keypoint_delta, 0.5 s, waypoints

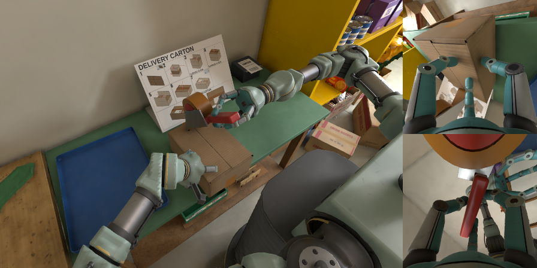R 38 437 415, -86 3 -51, 44 55 -71, 48, tips 0 -10 146, 30 15 145, -39 35 146. L -10 615 350, 35 80 48, -48 59 -65, 50, tips 0 32 147, 28 -18 147, -28 -18 147. Base. Camera 733, -1 78 63, 100 2 0

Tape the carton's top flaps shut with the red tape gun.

R499503501507512491495493511t500519489i499496499m493483500 L494510516499499497495507493t500500500i502508501m499507500 B488500500
